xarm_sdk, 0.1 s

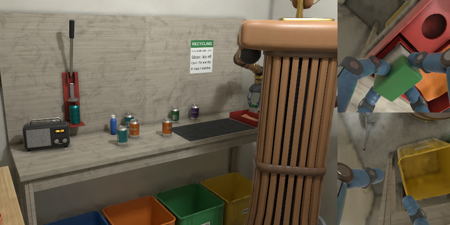R 505 -98 -4, 0 0 -100, 34 94 0, 50, tips 0 -35 179, 146 0 158, 0 35 179, -146 0 157. L 862 109 97, -7 8 -99, -77 -64 0, 64, tips 0 42 178, 22 0 178, 0 -41 178, -36 0 179. Base. Camera -1891 397 739, 95 15 -26, 16 -99 1
right.set_servo_cartesian([504.6, -98.4, -3.6, 180.0, -0.1, 160.2])
right.set_gripper_position(217)
right.move_thumb(0.0, -34.7, 179.0)
right.move_index(145.7, 0.0, 157.9)
right.move_middle(-0.1, 34.7, 179.0)
right.move_ring(-145.5, 0.0, 157.2)
left.set_servo_cartesian([862.1, 108.5, 97.3, -179.9, 6.1, -50.0])
left.set_gripper_position(279)
left.move_thumb(0.0, 42.4, 178.0)
left.move_index(22.2, 0.5, 178.0)
left.move_middle(0.4, -41.3, 178.3)
left.move_ring(-35.7, 0.3, 178.5)
base.move(0.0, 0.0, 0.0)

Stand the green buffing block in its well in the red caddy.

right.set_servo_cartesian([504.5, -98.4, -3.6, 180.0, -0.1, 160.1])
right.set_gripper_position(215)
right.move_thumb(0.0, -34.4, 179.4)
right.move_index(146.0, 0.0, 157.6)
right.move_middle(-0.1, 34.8, 178.9)
right.move_ring(-145.6, 0.0, 157.1)
left.set_servo_cartesian([862.1, 108.4, 92.0, -179.9, 6.0, -50.0])
left.set_gripper_position(215)
left.move_thumb(0.0, 28.9, 172.7)
left.move_index(3.1, -0.5, 167.9)
left.move_middle(-1.3, -19.4, 169.3)
left.move_ring(-13.4, 0.3, 168.3)
base.move(0.0, -0.1, 0.0)
